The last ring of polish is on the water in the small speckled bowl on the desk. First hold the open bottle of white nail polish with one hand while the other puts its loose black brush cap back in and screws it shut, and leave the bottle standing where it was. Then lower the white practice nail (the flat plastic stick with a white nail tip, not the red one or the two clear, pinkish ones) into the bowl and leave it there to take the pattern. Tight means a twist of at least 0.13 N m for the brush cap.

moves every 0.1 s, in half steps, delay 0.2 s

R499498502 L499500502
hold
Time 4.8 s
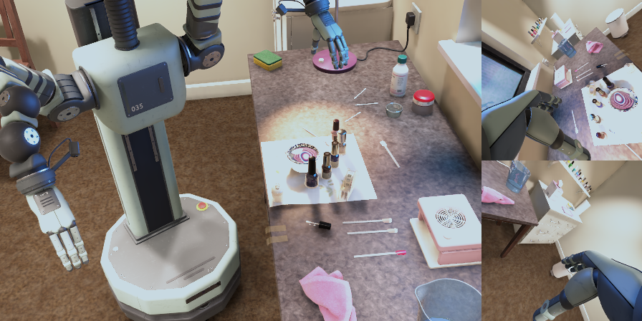C539 R408668407501600500554499416081t513490603i518589604m503590605r489590602e355620486 L539667556500600500447500585081t513510603i518411604m503411605r489410602e469604568

Li501500500r500509501
Lm501500500r500536496
Li502500500m502500500r502553473
Lr502543457
Lr502519463
hold
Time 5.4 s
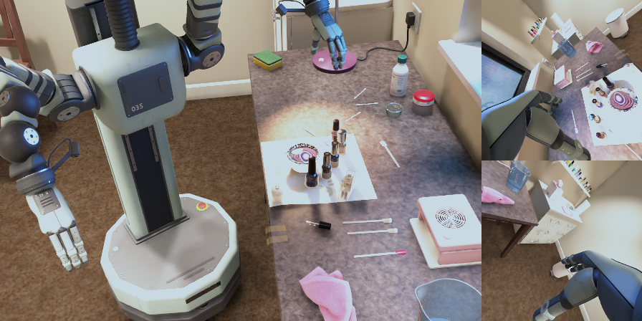C539 R408668407501600500554499416081t513490603i518589604m503590605r489590602e355620486 L539667556500600500447500585081t513510603i519411604m505411605r490458587e469604568

Lr500501494
Lr500500496
hold
Ri501500500r500491501 Lr500499498
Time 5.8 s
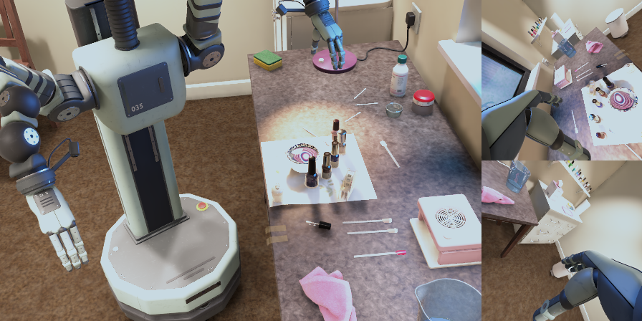C539 R408668407501600500554499416081t513490603i518589604m503590605r489590602e355620486 L539667556500600500447500585081t513511603i520411604m505411605r491467558e469604568

Rm501500500r500464495
Ri502500500m502500500r502447472
Rr502458456
Rr502482464
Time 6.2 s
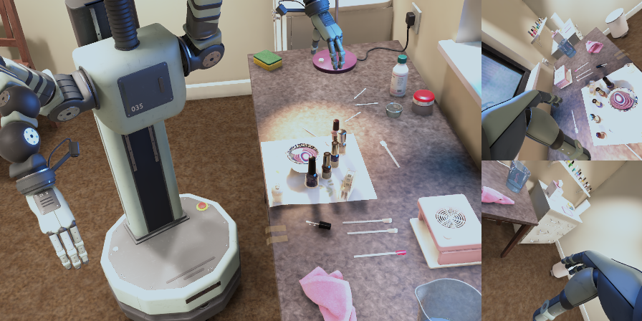C539 R408668407501600500554499416081t513490603i519589604m504590605r489552595e355620486 L539667556500600500447500585081t513511603i520411604m505411605r491466556e469604568

Rr501497483
Rr500499494
Ri500499501r500500495 Li500501501
R504502508501500498500t500503501i500494501m500496500 L498500499t500496501i500506501m500504500
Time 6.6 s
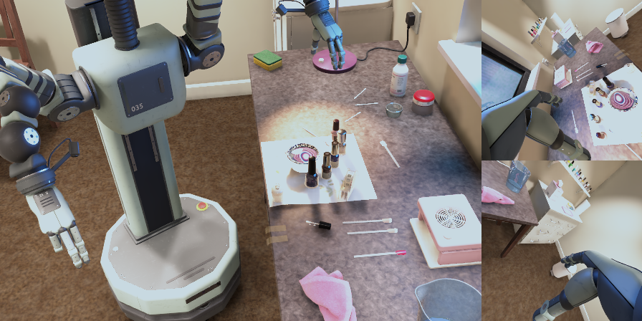C539 R408668407501600500554499416081t513489603i520589604m505590605r492534560e355620486 L539667556500600500447500585081t513511603i520411604m505411605r491466556e469604568

R512506515502500497500t500507501i500490501m500493500 L498504492499502502500t500493501i500510501m500507500
R524512526504498493500t500510501i500490500m500490500 L498512482499506502500t500491501i500510500m500510500
R538520540507498490500t500511500i500493499m500489500 L498520470501510503500t500490500i500507499m500511500
R551528554509498487500t500511500i500494499m500489500 L499528456499514504500t500489500i500506499m500511500
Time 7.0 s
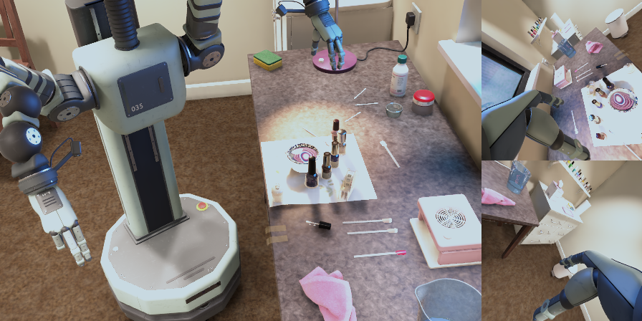C539 R410669409502600501554500416075t513494604i520580607m505584605r491534555e354620486 L539667555499600500448500585075t513505604i520420607m505416605r491466556e469604568

R560532562513496485500t500504500i500497500m500495500 L498534446498518506500t500489500i500508500m500511500
R561534563514496483500t500505500i500496500m500495500 L497538440498518506500t500489500i500510500m500511500e528510495
R563534564514496483500t500506500i500498500m500498500 L498538436498518506500t500498500i500501500m500501500e528512495
R563534567514496483500t501518499i500493500m500493499r500500498 L496538435498520506500t500486499i500506500m500506499r500500499
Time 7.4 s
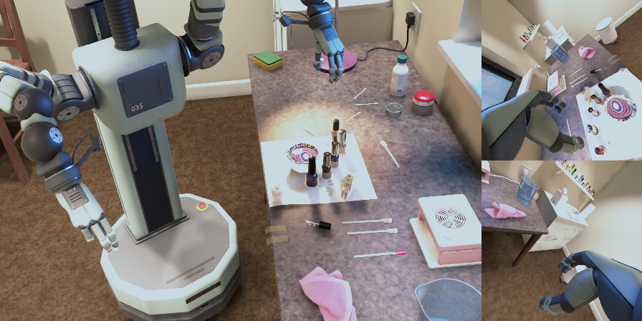C539 R422676421513599509556501417056t513505605i520573605m505573605r491534555e351623485 L539674544496600500458498591050t513492605i520430605m505430605r491466556e474607565

R565536565514496483500t500501500i501500500m500499500r500500501 L496540435499520509500t499500500i500502500m500502500
R563536564512496482500i500501500r500500501 L499542434499520509500t500498500i500505500m500505500
R563536564512498482500 L498540436498518506500t500494499i500505499m500503499
R563536564514498483500 L495540436498518506500t502477494i499511497m500510497r500500498
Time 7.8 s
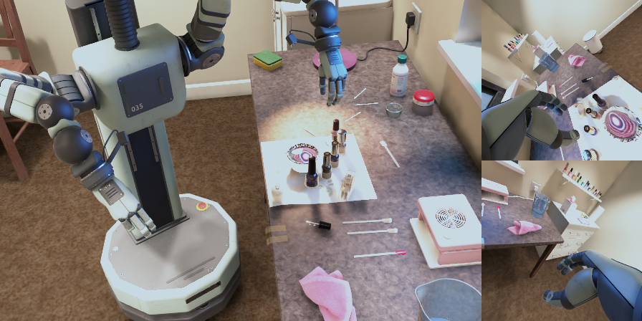C539 R437684435525595520559502419043t513514604i520569606m505569605r491534555e351626481 L538683529489599500472497596037t512485604i520435606m505435605r491466555e482612561

R563536567515496481500 L496540435498520506500t500499500i500501500m500501500r500500501e544530491
R565536565513496480500t500499500 L499540434498520506500t500507501i501497501
R565536565512496482500 L498540436497520508500m500496502
R563536564514496483500e537532474 L496540435497518508500
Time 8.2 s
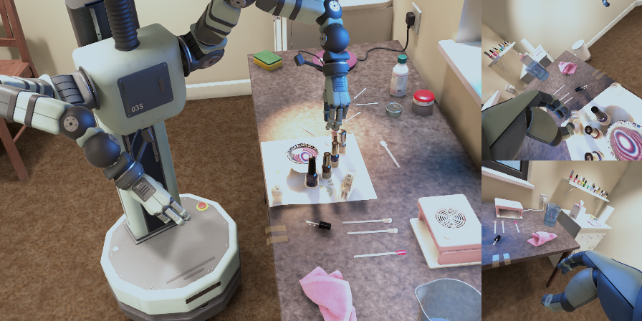C539 R452692450537588530561502420049t513509605i520571605m505571605r491534556e355631477 L537692514484599502487496599022t513475603i519441605m505440604r491466555e491619558

R565536565514496483500e541536475 L496540435498518506500i500499500
R562536566514496483500 L496540435498520506500
R562536566512496482500 L494540433498520506500
R565536565512496482500 L496540435498520506500
